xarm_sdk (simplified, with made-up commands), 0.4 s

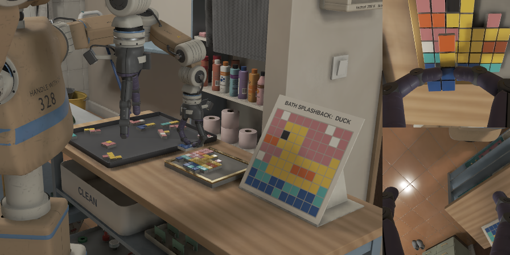R 336 -269 358, 0 0 -100, 0 100 0, 126, tips 0 -74 146, 0 74 147. L 422 360 71, -1 0 -100, 73 -69 -1, 13, tips 0 17 130, 0 -13 131. Base. Camera 510 -1300 688, -5 95 -32, 100 6 1
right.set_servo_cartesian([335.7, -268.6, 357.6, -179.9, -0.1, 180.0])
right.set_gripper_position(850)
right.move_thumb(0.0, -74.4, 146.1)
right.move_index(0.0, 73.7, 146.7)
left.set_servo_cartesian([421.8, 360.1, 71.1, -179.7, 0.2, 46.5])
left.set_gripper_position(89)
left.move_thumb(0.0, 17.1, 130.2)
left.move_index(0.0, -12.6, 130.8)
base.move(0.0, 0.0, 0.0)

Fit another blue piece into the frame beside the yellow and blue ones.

right.set_servo_cartesian([336.0, -269.9, 357.2, -180.0, -0.1, 180.0])
right.move_index(0.0, 73.6, 146.8)
left.set_servo_cartesian([476.6, 280.0, 63.0, -180.0, -0.2, 44.9])
left.set_gripper_position(0)
left.move_thumb(0.0, 11.3, 127.1)
left.move_index(0.0, -4.1, 126.1)
